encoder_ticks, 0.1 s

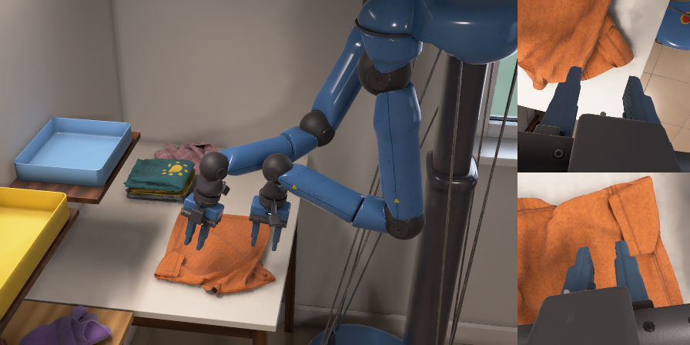R joints -41 28 66 -4 -78 -37, 523 158 103, 24 13 -96, 96 -21 21, 24. L joints -15 -18 125 -2 -99 -76, 339 154 119, 14 0 -99, -99 0 -14, 44. Torso joints 754. Base. Camera 140 1658 1232, 12 -85 -51, -99 -14 0
1576,2362,2801,2008,1155,1625,24,1875,1841,3473,2024,917,1189,44,754,0,0,2048

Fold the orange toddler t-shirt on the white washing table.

1576,2361,2825,2008,1133,1624,24,1875,1844,3492,2024,896,1188,44,733,0,0,2048
